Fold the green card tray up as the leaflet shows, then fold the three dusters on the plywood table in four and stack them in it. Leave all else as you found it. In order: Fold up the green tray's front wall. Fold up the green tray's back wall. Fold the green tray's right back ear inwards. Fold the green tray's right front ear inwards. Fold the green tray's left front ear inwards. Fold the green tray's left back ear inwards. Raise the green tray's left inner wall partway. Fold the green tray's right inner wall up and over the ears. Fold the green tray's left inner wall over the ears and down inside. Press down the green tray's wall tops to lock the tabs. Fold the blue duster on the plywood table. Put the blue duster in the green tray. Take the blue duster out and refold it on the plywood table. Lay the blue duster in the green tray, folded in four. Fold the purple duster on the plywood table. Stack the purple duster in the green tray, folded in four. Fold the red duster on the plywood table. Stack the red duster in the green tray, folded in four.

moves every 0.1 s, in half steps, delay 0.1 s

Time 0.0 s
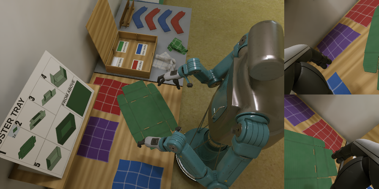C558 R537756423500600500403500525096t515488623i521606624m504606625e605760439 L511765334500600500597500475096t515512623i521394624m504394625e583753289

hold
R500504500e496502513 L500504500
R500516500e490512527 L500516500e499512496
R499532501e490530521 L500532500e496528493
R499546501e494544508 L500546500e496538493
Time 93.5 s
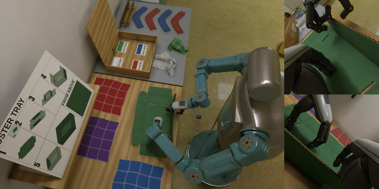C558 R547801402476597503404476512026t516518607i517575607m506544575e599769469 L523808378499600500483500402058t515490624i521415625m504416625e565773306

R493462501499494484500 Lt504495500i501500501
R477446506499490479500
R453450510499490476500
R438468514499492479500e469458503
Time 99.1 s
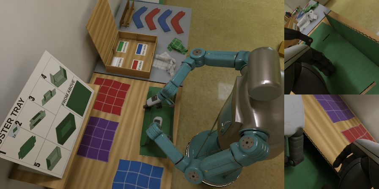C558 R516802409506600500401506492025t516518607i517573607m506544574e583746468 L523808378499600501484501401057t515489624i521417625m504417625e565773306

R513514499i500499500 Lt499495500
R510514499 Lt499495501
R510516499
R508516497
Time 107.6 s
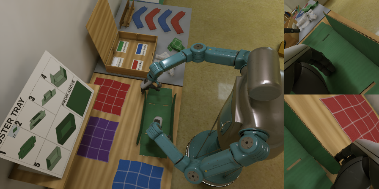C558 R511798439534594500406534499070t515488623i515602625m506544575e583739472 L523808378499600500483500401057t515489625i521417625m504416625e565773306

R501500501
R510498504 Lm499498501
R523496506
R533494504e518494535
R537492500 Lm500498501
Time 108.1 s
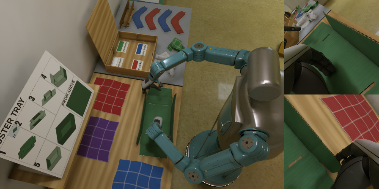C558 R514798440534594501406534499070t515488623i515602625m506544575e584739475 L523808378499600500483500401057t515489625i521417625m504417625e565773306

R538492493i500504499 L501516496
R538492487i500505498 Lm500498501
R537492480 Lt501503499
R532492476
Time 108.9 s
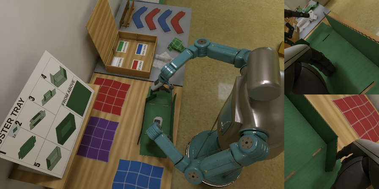C558 R528794433534594501406534499073t515488623i515608623m506544575e589739482 L523808378499600501483501401060t516492624i521417625m504417625e565773306

R506498458i501497501 Lt499497501
R499500456i501497501 Li501499500
R493502459 Lt499497500
R489502460e482496470
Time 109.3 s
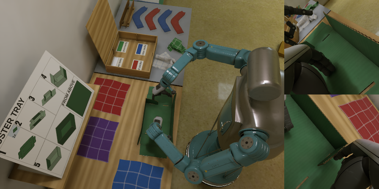C558 R530793424534594500406534499072t515488623i515606624m506544575e586739478 L523808378499600500483500401059t516491625i521417625m504416625e565773306

R483504463e482494470 Lt499496500
R479504468 Li500501500
R477506475 Lm501500501
R477506480
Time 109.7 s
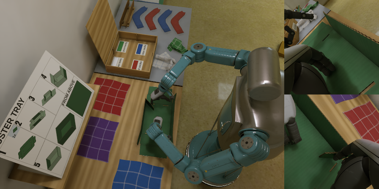C558 R527794416534594500406534499072t515488623i516605624m506544575e582739471 L523808378499600500483500401059t515490625i522416625m504416625e565773306

R480504486 Lt499496500
R484504490i500499500 Li499501501m500501501
R489504494i500498500
R493504496i500498500 Lt499496500i499502501
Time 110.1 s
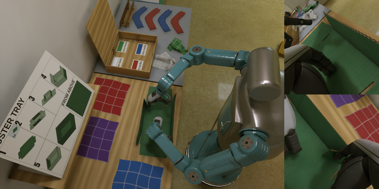C558 R523794413534594500406534499071t515488623i516604624m506544575e580739466 L523808378499600500484500401059t515490625i522416625m504416625e565773306

R496502499i500498501 Li499501500
Ri500497501
Ri500496501
Lm501501500
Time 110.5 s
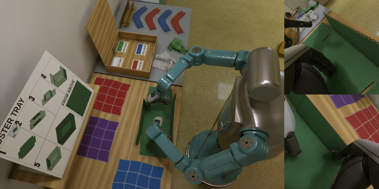C558 R522795412534594500406534499070t515488623i516601625m506544575e579739465 L523808378499600501483501401057t515489625i521417626m504417626e565773306

Ri500498501
Ri500498501 Li500501499
hold
Lt500498499
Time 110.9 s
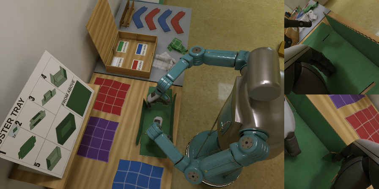C558 R522795412534594500406534499068t515488623i515597626m506544575e580739465 L523808378499600500483500401057t515489625i521417626m504417625e565773306

hold
Ri501501499
Ri501502499 Lt500498500i500499501
Ri500503499
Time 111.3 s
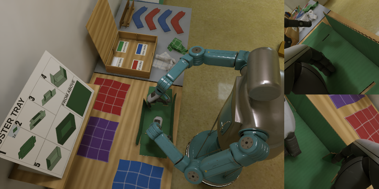C558 R522795412534594500406534499067t515488623i516595626m506544575e580739465 L523808378499600500483500401056t515489624i521418625m504417625e565773306

Ri500502500 Lm500501501
Lt500499500
Lt500500501i500498500
hold
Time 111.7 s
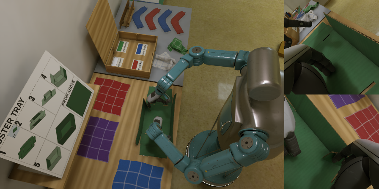C558 R522795412534594500406534499068t515488623i516598626m506544575e580739465 L523808378499600501483501401055t515488624i521418626m504417625e565773306

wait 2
Lt501501500i500498500
Ri499500500
Lt501502500
hold
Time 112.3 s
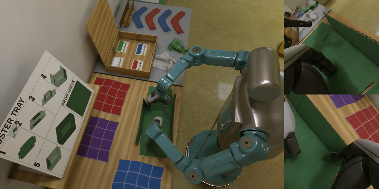C558 R522795412534594500406534499068t515488623i516597626m506544575e580739465 L523808378499600500483500401055t515488625i521418625m504417625e565773306

Li501497500
Ri500501499 Lt501502500
Lt501503500
hold
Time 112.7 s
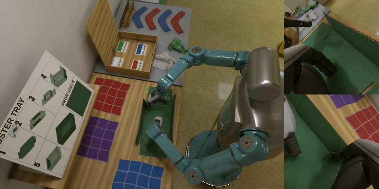C558 R522795412534594500406534499068t515488623i515597626m506544575e580739465 L523808378499600500483500401056t515488624i522416625m504417625e565773306

Li500499500
R503500503i501499501 Lm499500501
R513498510i501498501 Lt501503500
R523496520
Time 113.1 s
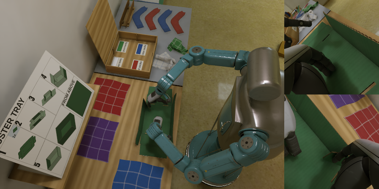C558 R522795412534594500406534499068t515488623i515598625m506544575e580739466 L523808379499600500483500401056t515488624i522416625m504417625e565773306

R530496530i500505499 Li499500500
R528494540i500509498 Lt501503500
R521494549
R513494552i500505499 Lt501503500
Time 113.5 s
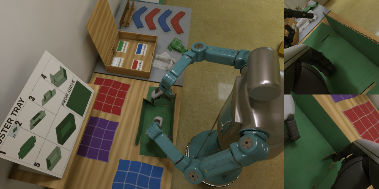C558 R529793420534594500406534499071t515488623i516603625m506544575e584739474 L523808379499600500483500401057t515489624i521416625m504418625e565773306

R503492551
R496482547
R492466542500498500500 Li500501500
R503462534500496500500e516474527 Lt502503500m500499500
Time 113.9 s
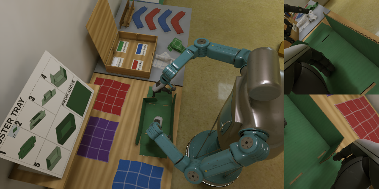C558 R530790430534594500406534499071t515488623i516604624m506544575e588738481 L523808379499600501483500401057t515489624i521416625m504418625e565773306

R528474528500494500500e526480537
R555488521500492503500 Lm500498500
R576496514500492503500 Lm500498501
R589496507500492503500
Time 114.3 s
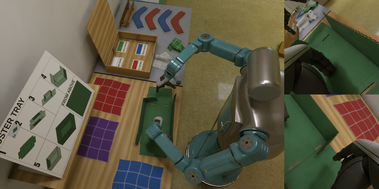C558 R538785436532595502405532494071t515488623i516604624m506544575e594735489 L523808379499600500483500401057t515489624i521416625m504418625e565773307

R593498503500492500500 Li500502500
R592502498500492500500
R589508493500490500500 Lt501503501
R583516490499486499500e538502524
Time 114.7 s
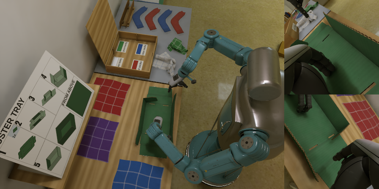C558 R557785436530595504405530489071t515488623i516604624m506544575e605736498 L523808379499600500483500401058t515490624i521416625m504418625e565773306

R574524489500484497500
R554530491500488497500 Lt501503500i501502501m500498501
R527536496
R504542499500498500500
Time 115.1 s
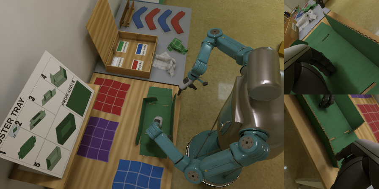C558 R571790434530595506407530480071t515488623i516604624m506544575e612737502 L523808379499600500483500401058t516490625i521417626m504417625e565773307

R496548501
R496542501 Lm500498501
R496522501 Lt500500499
R497506500 Lt500499500i500501500
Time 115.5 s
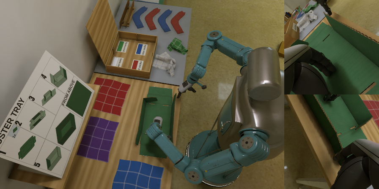C558 R571799434530595507407530479071t515488623i516604624m506544575e613742501 L523808379499600501483501401059t516491625i521417626m504417626e565773306

Lm500497500
Lt499498500i500501499
hold
hold
Lt499498500i500502500m499498501
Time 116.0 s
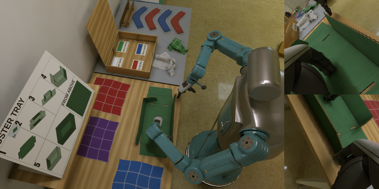C558 R571799434529595507407530479071t515488623i516604624m506544575e613742501 L523808378499600500483500401059t516491624i521416625m504416625e565773306

hold
hold
Lt499497500i500503500m500499501
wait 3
R487498507
R475496511 Lt498496501
R466492511 Li500503501
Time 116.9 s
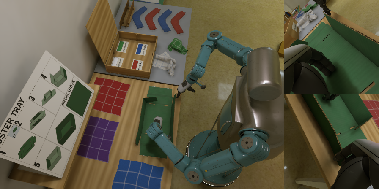C558 R569798435529595507407530479071t515488623i516604624m506544575e613742501 L523808378499600500483500401059t516491624i521417625m504416625e565773306

R462492507
R458490503i499503499 Lt498496500
R458490497 Lm500500501
R458492492 Li500501500
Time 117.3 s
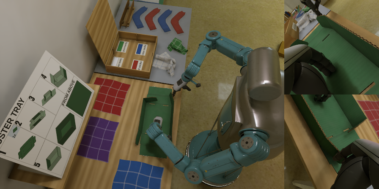C558 R563797436530595507407530479071t515488623i516603625m506544575e611741500 L523808378499600500483500401057t515490625i521418626m504416625e565773306

R459492485i500503499
R460492477500500500500e463490477 Lt499497499
R466494472e463494475
R470496468 Li500500499
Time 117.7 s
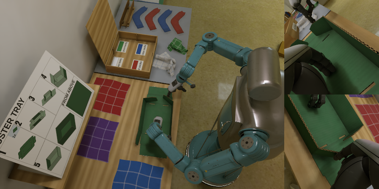C558 R553795433530595507407531479072t515488623i515606624m506544575e604740496 L523808378499600500483500401055t514488625i521419626m504417626e565773306

R477496463 Li500499500
R483498460 Lt500499500i500499500
R487500459
R493502459 Li500499500
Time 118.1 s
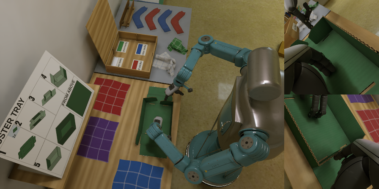C558 R549794425530595507407531480073t515488623i515606623m506544575e597740490 L523808378499600501483500401055t514488624i521418625m504417625e565773306

R500502460 Lt501500500
R507504462 Li500498500
R510504465i501500500
R513506470 Lt501501500
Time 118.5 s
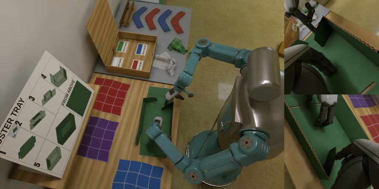C558 R549794417530595507407530479073t515488623i515607623m506544575e592742484 L523808378499600501483501401055t514488624i521418625m504417625e565773306

R516506476 Li500498500
R514506480 Li500498500
R511504486i500499500 Lt501502501
R506502492 Li500498500
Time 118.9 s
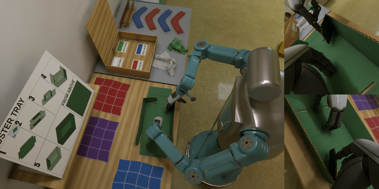C558 R552795412530595507407530479073t515488623i515607623m506544575e590743482 L523808378499600501483501401056t514488624i521417625m504417625e565773306

R504502496
Lt502502500i500501500
Lt502503500
hold
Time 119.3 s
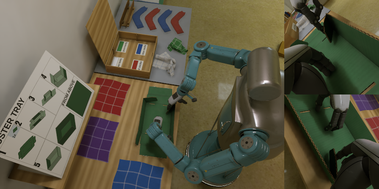C558 R553795411530595507407530479072t515488623i515606623m506544575e590744481 L523808379499600500483500401056t515488624i521416625m504417625e565773306

hold
Ri501499500 Lt502503500
Ri501498500 Li500501500
Ri501497501 Lt502504500
Ri500495502
Ri500494502
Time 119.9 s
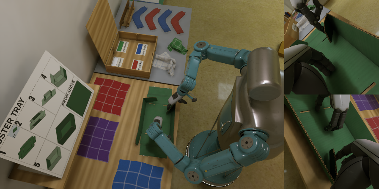C558 R553795411530595507407530479071t515488623i516604623m506544575e590744481 L523808379499600500483500401057t515489624i521417625m504418625e565773306

Ri500493502 Li500502500
Ri500494501
Ri500495501 Lm499498500
hold
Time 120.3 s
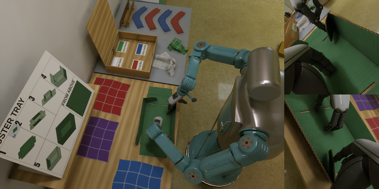C558 R553795411530595507407530479069t515488623i516599625m506544575e590744481 L523808379499600501483500401057t515490624i521417625m504418625e565773306

Ri500496501
hold
Ri500497501 Lm500498501
hold
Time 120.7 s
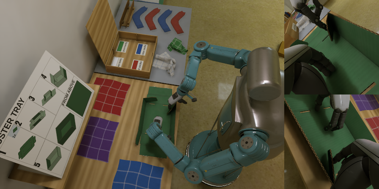C558 R553795411530595507407530479066t515488623i516594626m506544575e590744481 L523808379499600500483500401057t515490624i521417625m504417625e565773306

Ri500499500
hold
Ri500501500 Lt501502500
hold
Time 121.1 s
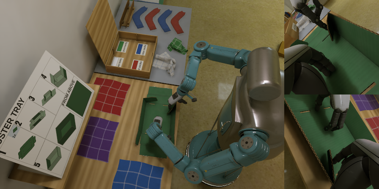C558 R553795411530595507407530479066t515488623i516594626m506544575e590744481 L523808379499600500483500401057t515490624i521417625m504417625e565773306

Ri500501500
hold
Ri500501500 Li500501501
Ri501502499 Lm501498501
hold
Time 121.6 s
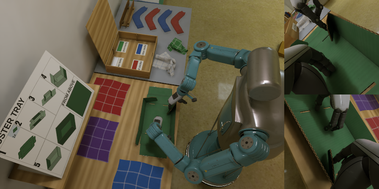C558 R553795411530595507407530479067t515488623i515596626m506544575e590744481 L523808379499600500483500401058t516490624i521417626m504417625e565773306

Lt500501501
Lt500500501
hold
Lt499500500
